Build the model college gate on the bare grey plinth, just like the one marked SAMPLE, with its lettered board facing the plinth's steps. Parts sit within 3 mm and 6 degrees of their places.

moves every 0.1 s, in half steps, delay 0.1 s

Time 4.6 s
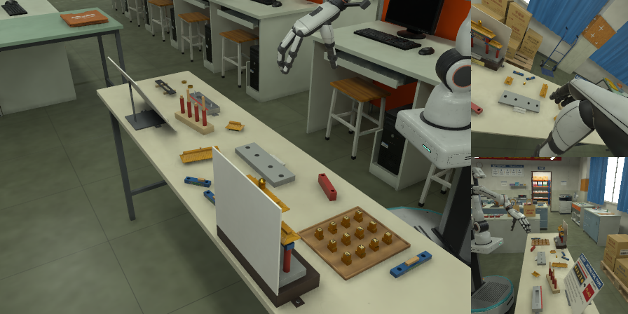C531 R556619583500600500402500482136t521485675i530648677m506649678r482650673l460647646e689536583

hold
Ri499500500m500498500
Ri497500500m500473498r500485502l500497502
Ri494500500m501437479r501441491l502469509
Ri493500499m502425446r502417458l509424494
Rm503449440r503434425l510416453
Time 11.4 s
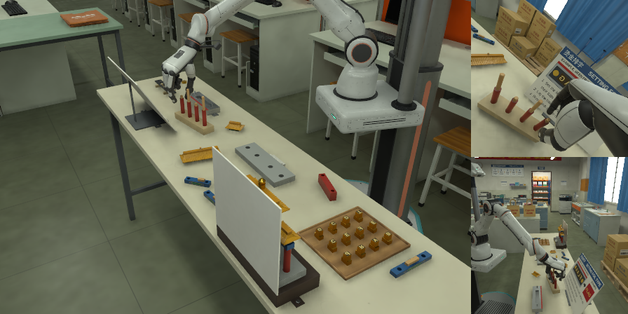C531 R441672648497600496423496436021t522536677i521596678m509562606r486557594l470555585e554559658

R503510499
hold
R502498501
hold
hold
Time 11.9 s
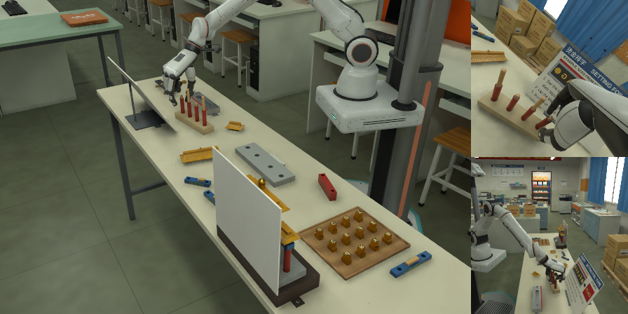C531 R441674648497600496423495436021t522536677i521596678m509562606r486557594l470555585e553560658

hold
Rt500506500i500496500
hold
Rt500505500i500495500
Rt500504500i500495500
Rt499504500i500495500
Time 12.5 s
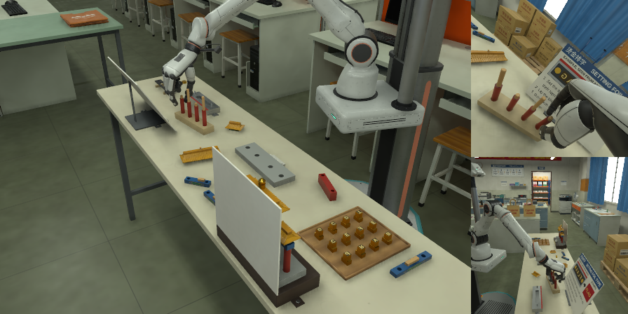C531 R441675648497600496423495436013t522542677i522593678m509562605r486557594l470555585e553560658

Rt499504500i500495500
Rt500504500i501495500
Rt500504500i500495500
Rt500505500i500495500
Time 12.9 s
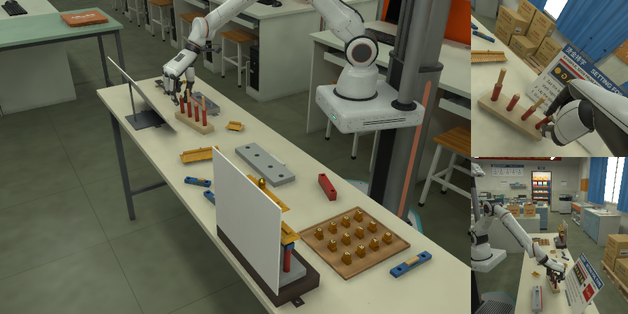C531 R441675648497600496423495436005t521547677i522586678m509562606r486557594l470555585e553560658

Rt500505500i500495500
Rt500502499i500497499
Rt500506497i501493497m500500497r500500497l500501497
Rt501511496i502489496m500499495r500500496l501500496
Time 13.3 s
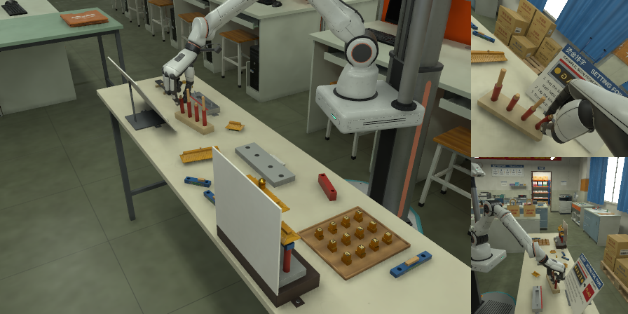C531 R441674648497600496423495436001t521549677i522583679m509562606r486557594l470555585e553560658

Rm500500495r500500496l501501496
R503492499t502512497m500500495r500500496l501501496
R503480499t501512497m500500495r500501496l501501496
R502470501m500500496r500501496l501501497
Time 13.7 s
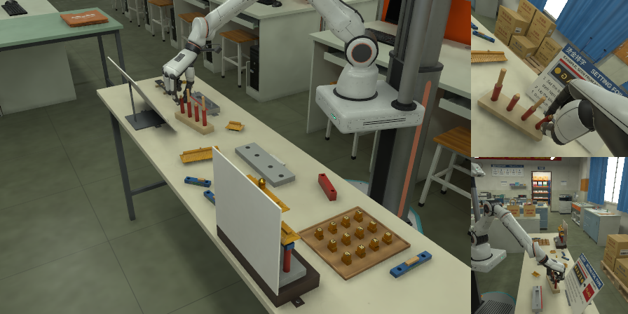C531 R441674648497600496423495436001t521550676i523582678m509562600r486557588l470556580e553560658

R502464501t501511497m500500496r500501496l500501497
R502466501m500500496r500501496l500501497
R500472500m500500496r500501496l500501497
R502484501m500500496l500501497
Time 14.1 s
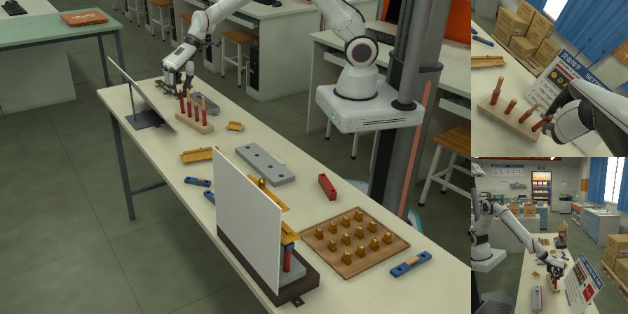C531 R441667648496600496423495436000t521550676i523582678m509562594r486558583l470558575e556557658

R503492499m500501497r499502498l500501498
hold
Rm500502498r499502499
hold
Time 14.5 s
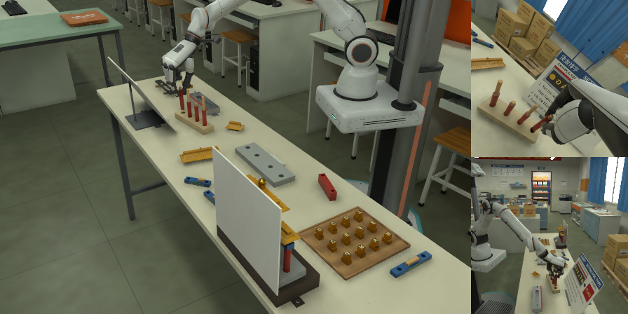C531 R441665648497600496423495436001t521550676i523582678m509563590r486560580l469559573e556557658

R502488501
R502468501
R502444501
R502424501
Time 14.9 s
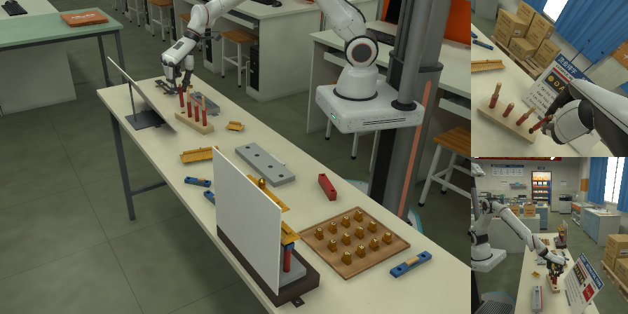C531 R441661648497600496423495436001t521550676i523582678m509564589r485561580l469559572e557556658

R504410499
R506400496
R520408479500496500500
R542426455500492500500
